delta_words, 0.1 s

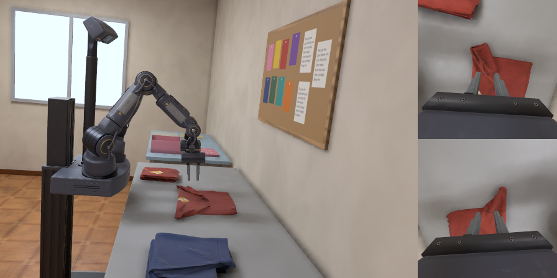R -30 456 1591, 10 98 -16, -99 9 -7, 30. L -62 456 1921, 6 98 17, 99 -8 12, 30. Base. Camera 642, 2 16 99, 100 -10 0

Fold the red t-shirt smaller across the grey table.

R right 7 down 19 away 9 tipaway 1 cw 4 L right 10 down 20 near 6 tipnear 2 ccw 3 B500500500
